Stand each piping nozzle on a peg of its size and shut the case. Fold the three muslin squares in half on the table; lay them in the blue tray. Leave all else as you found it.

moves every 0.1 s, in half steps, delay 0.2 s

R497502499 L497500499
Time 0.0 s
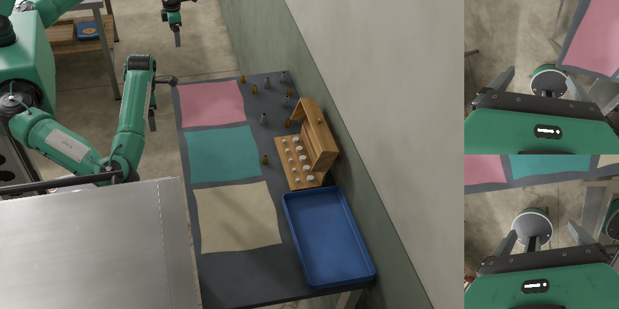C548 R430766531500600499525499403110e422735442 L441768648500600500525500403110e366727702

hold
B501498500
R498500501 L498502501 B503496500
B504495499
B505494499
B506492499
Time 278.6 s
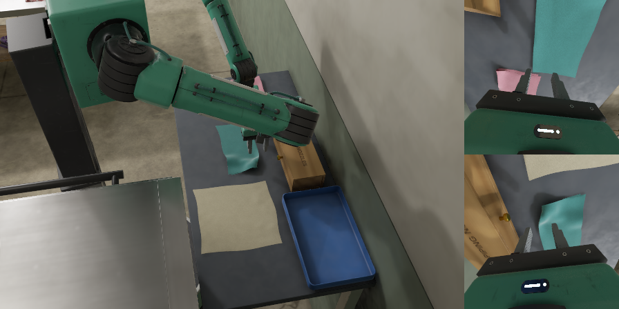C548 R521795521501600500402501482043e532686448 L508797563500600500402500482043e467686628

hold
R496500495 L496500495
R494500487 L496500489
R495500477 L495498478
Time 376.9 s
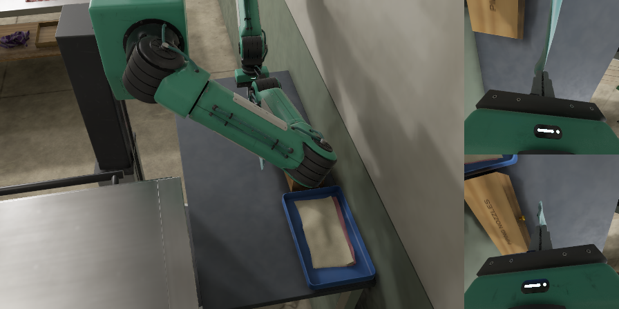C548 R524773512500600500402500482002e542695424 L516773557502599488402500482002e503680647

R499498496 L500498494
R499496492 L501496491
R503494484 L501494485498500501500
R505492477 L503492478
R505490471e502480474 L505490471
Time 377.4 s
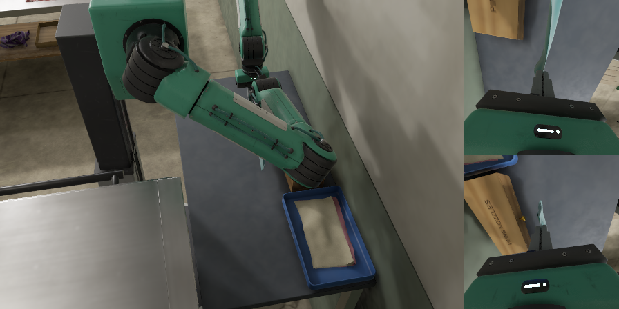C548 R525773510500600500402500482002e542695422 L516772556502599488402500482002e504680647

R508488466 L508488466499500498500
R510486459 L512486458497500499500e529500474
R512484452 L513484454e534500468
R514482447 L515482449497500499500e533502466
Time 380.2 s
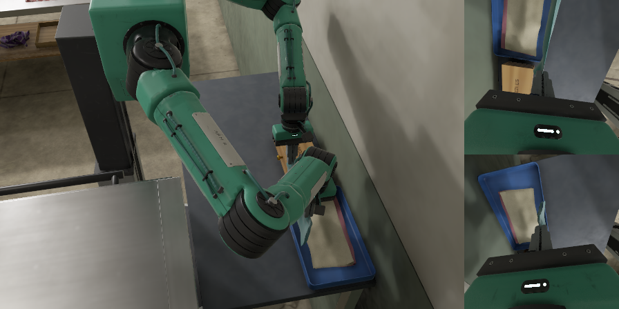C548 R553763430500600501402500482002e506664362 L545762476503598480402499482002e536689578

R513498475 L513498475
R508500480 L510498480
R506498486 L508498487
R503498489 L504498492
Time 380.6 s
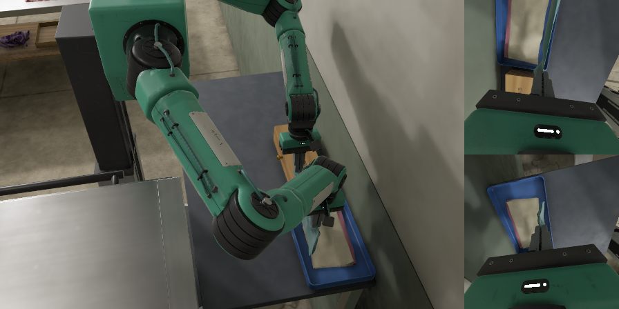C548 R557763424500600501402500482002e505662361 L548763469503598480402499482002e536689571

R502498493 L501498496
hold
hold
hold
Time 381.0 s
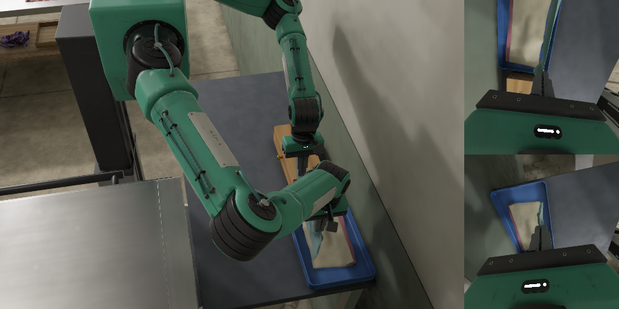C548 R558763422500600501402500482002e504662361 L549763468503598480402499482002e536689570

hold
hold
R497496505 L497498505
R496496506 L498498507
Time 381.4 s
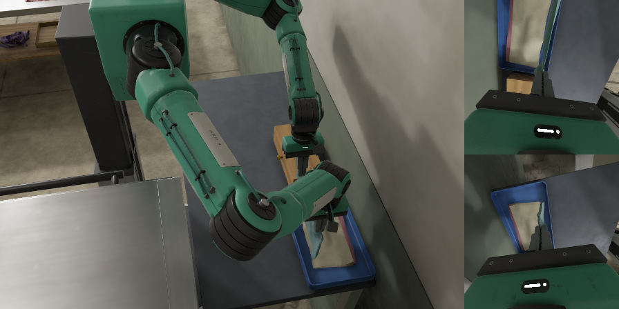C548 R558763422500600501402500482002e504662361 L549763468503598479402499482002e536689570

hold
hold
hold
L496498501
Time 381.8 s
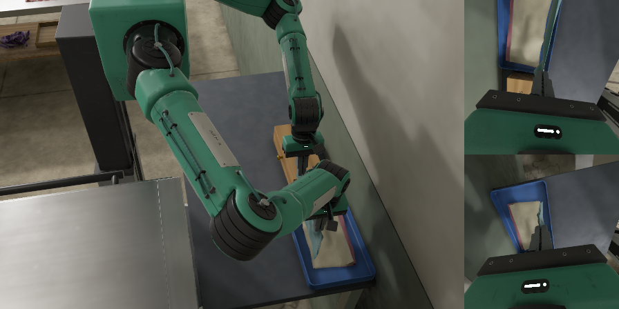C548 R557763422500600501402500482002e504662361 L549763468503598479402499482002e536689570

R499500503
R499502503 L497502503
R496506501 L497506503
R496512501 L497514503
R496520501 L494520502
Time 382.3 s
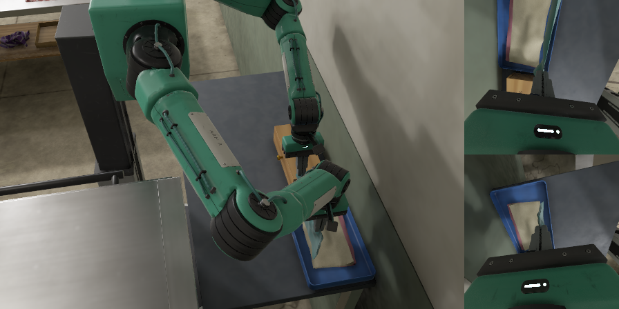C548 R557764422500600501402500482002e504662361 L549764468503598479402499482002e536689570

R496528501 L494528502
R494534500 L494534502501500497500e494512489
R490538501 L492538501
R485538499 L485538500
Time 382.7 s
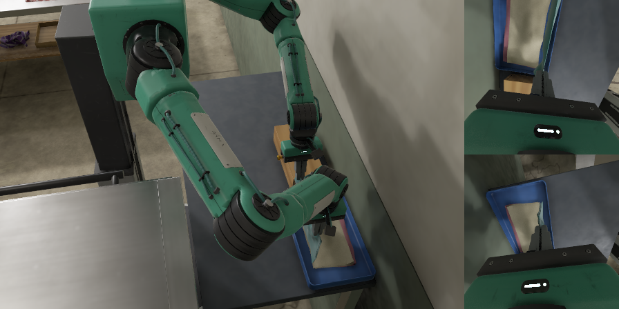C548 R557771422500600501402500482002e506665362 L548771468504598480402500482002e534692569

R476534497 L477534499
R475532500 L475532500
R488532502501500496500 L488532502501500496500
R505532503499500492500 L506530504501498491500
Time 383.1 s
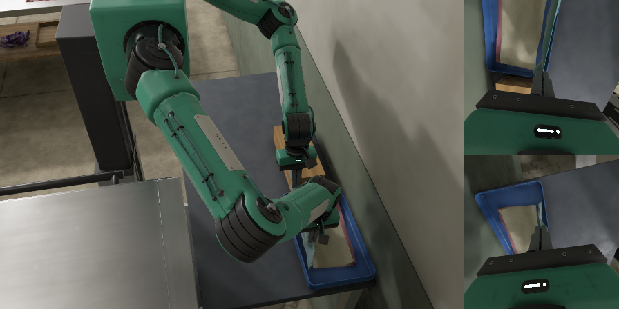C548 R553780422501600501402501482002e506668363 L544780467504598480402501482002e532697567

R523526505501500489500e517512513 L523528507501498489500
R534524508502500487500e519512515 L534524508501498489500
R538522509502500487500 L539522511502498487500
R536522507502500487500 L537520511502498487500
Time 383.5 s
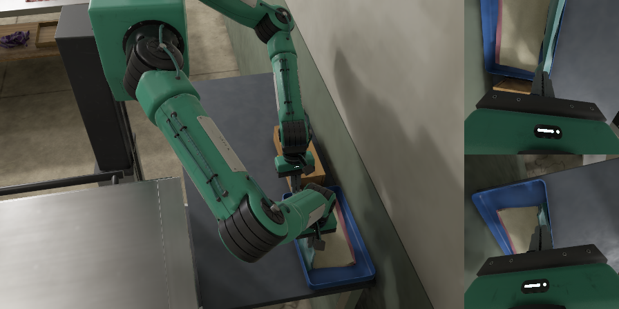C548 R559786423509600502402509482002e509671366 L550786468512597481402509480002e531699566

R537520509502500487500 L537520509502496487500e498500486
R537520509502500487500 L537520509502496487500
R536522507502500487500 L537520509502498487500
R536522507502500487500 L537522511502498487500
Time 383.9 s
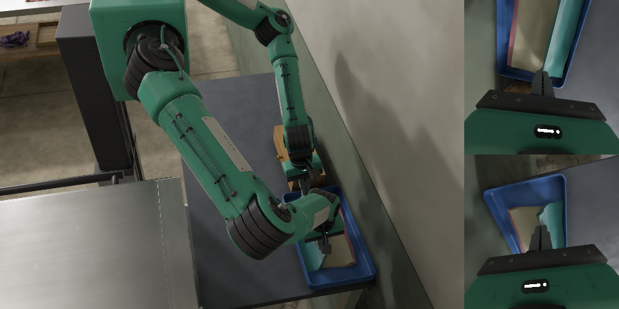C548 R568791424518598504403518482002e512675369 L559791470522596483404518478002e530700563

R537522509502500487500 L537520511502498487500
R537520509502500487500 L535520510502498487500
R534520508502500487500 L535520510502498487500
R532520507500500487500 L532518509503498489500
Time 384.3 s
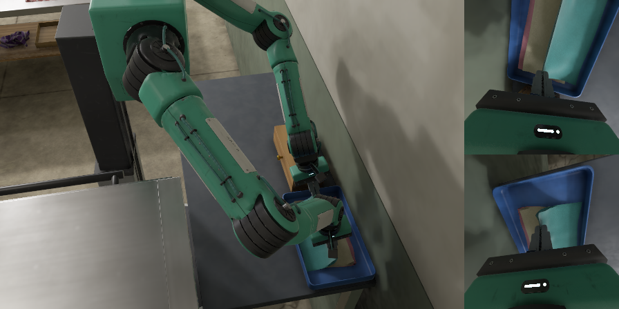C548 R575796426526596505405527483002e515680372 L567796472530594485406526477002e528702561

R527516506501500489500 L530516507503496489500
R523514505501500491500 L523514507501498491500
R518510505501500491500 L517510507500498494500
R512508505500500494500 L514506506500498494500
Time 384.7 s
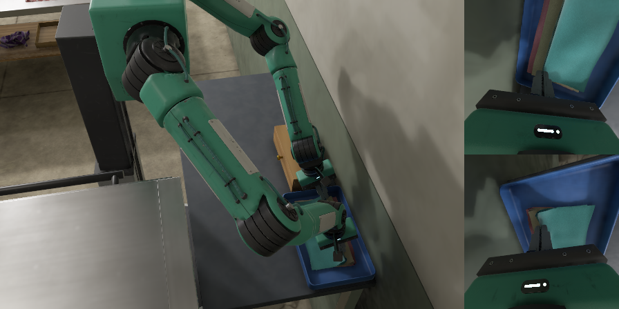C548 R583801427534594507408535483002e516685375 L574801473538592487409534476002e527704557

R508504504 L508504506501500496500e498498486
R505500503499500498500 L503500503501500497500e501496489
Re508498506 L501498504e499500492
hold
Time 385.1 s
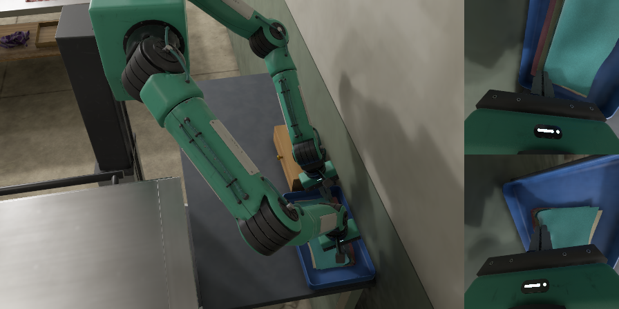C548 R585802428536593507409537483002e517687377 L576802473540591488410537476002e526704556

hold
hold
R498498501500500500522 L496498501500500500522
hold
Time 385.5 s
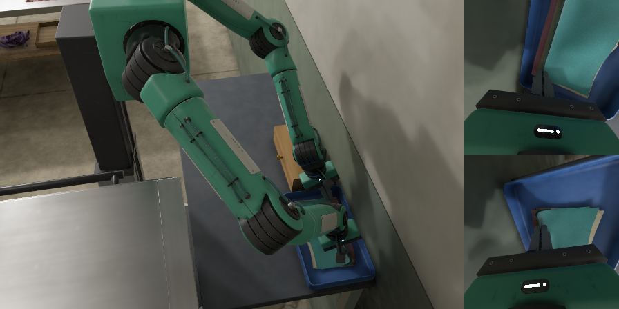C548 R585802427537593507409537483002e517686377 L576802473540591488410537476004e526704556

hold
hold
L499496503
hold
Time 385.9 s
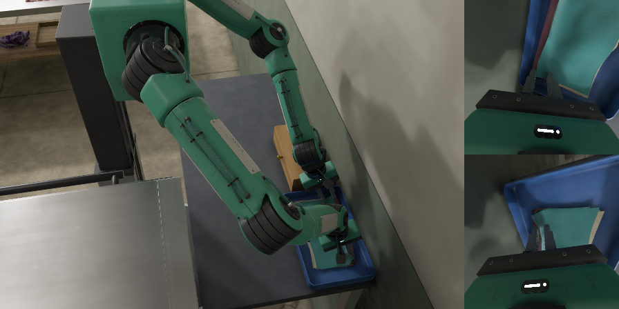C548 R585802427536593507409537483024e517686377 L576802473540591488410536476024e526704556

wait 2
R496494501 L496494501
R496488501500500500516 L496490501499500498516
R496480501 L498482501
R496474501500500500519 L497476503500500500518
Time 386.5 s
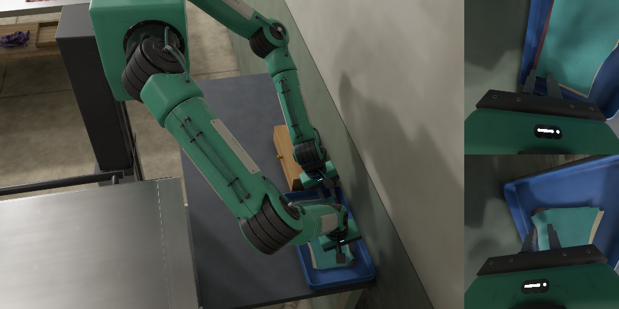C548 R585801427536593507409537483024e517685377 L576801473540591488410537476025e526704556

R494466502 L492468502499500503500
R490460501499500504500 L489460499497500505500
R483456499497500509500 L482454497497502509500
R474454498498500513500 L472456497498504513500
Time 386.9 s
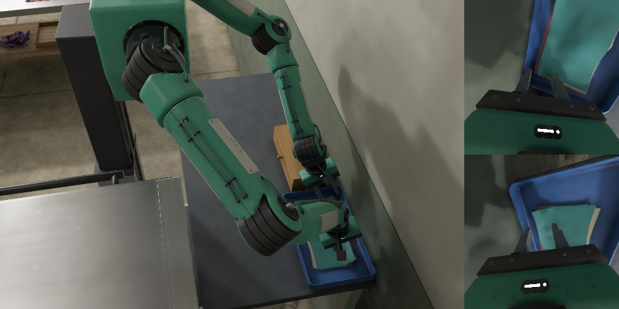C548 R584795427535593507408536483043e516681374 L575794473539591487410535476043e529701560

R465456496497502518500 L465458496497504518500e515476514
R461458496496500520500 L460458494498502520500
R461460496495500518500 L460462494497502518500
R463464495497500518500 L463466495497504518500
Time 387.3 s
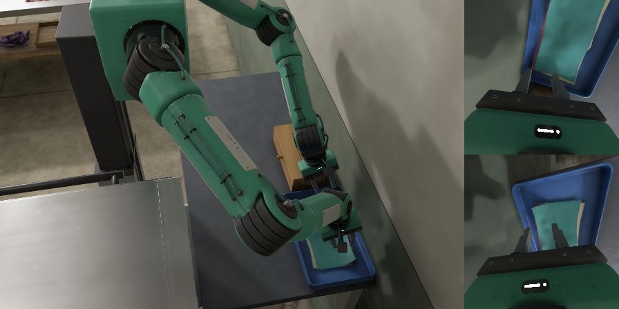C548 R577785426523597504404524483043e514674370 L569785472527595485405523477043e532696564

R467468496497500516500 L467470496497504516500
R473472496498500513500 L472474497498502513500
R479478499497500511500e504484499 L479478499497502511500
R483482499499500509500 L483482499498502507500
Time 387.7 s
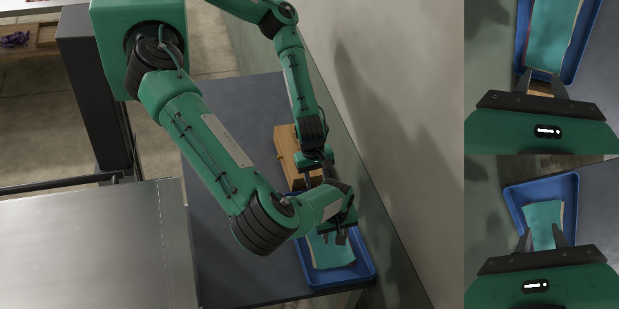C548 R571779425513599502403513482043e512670367 L562779471517597482403513479043e533694566

R487488500 L487488500499502504500
R492492501499500503500 L490492501499500504500
R494494500
L496498501
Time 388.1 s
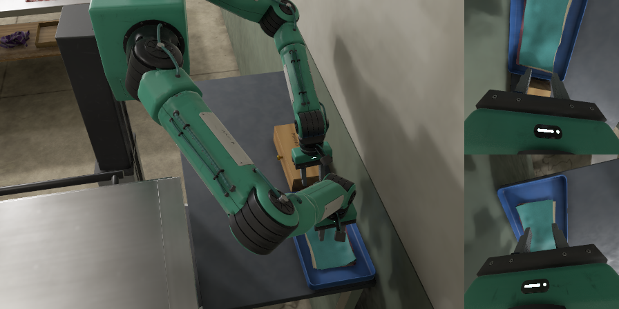C548 R568776424507600502402508482043e512668367 L559776470511598481402507480043e534693568

hold
hold
R495494504500500500504 L494494502500500500504
R490488503499500503512 L489488504501500502512
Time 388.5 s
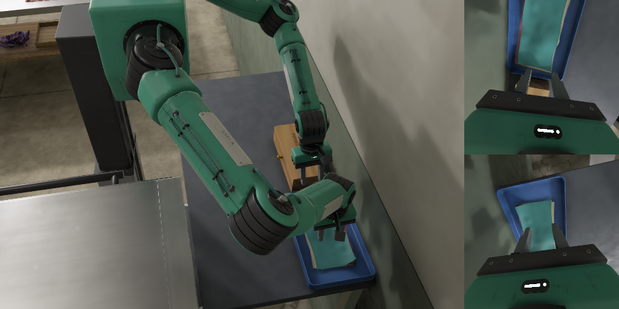C548 R567776424507600501402507482043e512668367 L559776470511598481402507480043e534693568

R482478502 L481478506503500501500
R473470502499500504515 L473472507503502503515
R465462503500500506500 L465464507504502507500e509480503
R459456505500500506514 L457456510505500509514e512476505
